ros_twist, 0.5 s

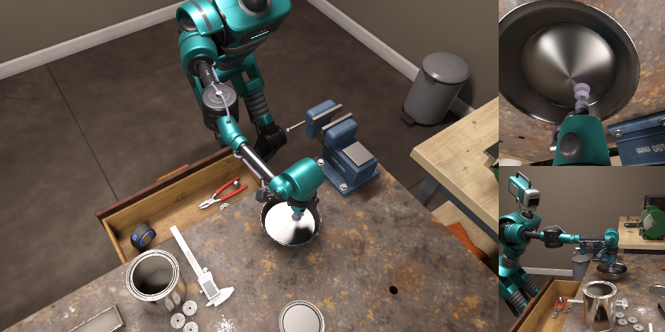R 633 -229 15, 0 0 -100, -95 31 0, 40. Camera 961 -589 896, -49 32 -81, 55 84 0

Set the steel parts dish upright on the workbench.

twist: {linear: {x: -0.026, y: 0.001, z: 0.111}, angular: {x: -0.03, y: -0.29, z: 0.00}}
gripper: {position: 0.040}
